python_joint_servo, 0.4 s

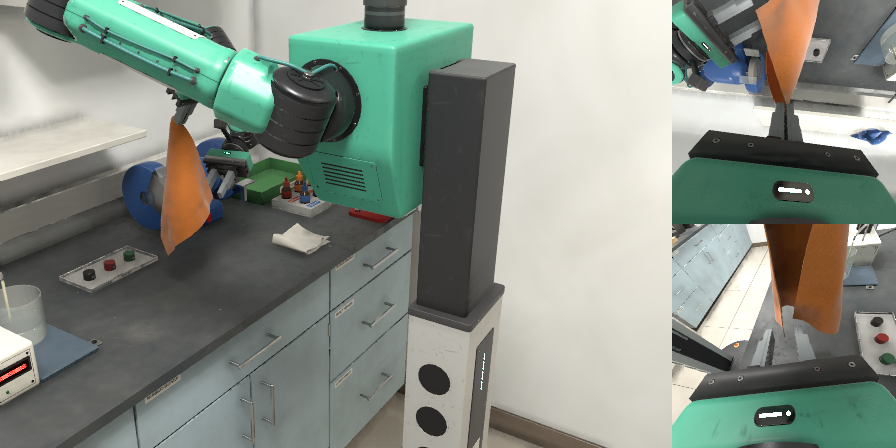R joints 58 44 -77 90 130 -58 -85, 554 -88 226, -22 86 -47, 97 25 0, 30. L joints 114 20 -109 119 65 -72 -82, 559 0 426, 61 -8 -79, 14 99 0, 2. Torso joints 799. Base. Camera -547 1127 832, 48 -78 -39, -85 -53 1
right.servo_j([1.005, 0.760, -1.351, 1.564, 2.272, -1.005, -1.475])
right.gripper.move(0.030)
left.servo_j([1.993, 0.350, -1.906, 2.077, 1.136, -1.251, -1.430])
left.gripper.move(0.002)
torso.move(0.799)
base.move(0.000, 0.000, 0.000)

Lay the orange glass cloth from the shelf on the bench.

right.servo_j([0.990, 0.731, -1.357, 1.565, 2.247, -0.973, -1.462])
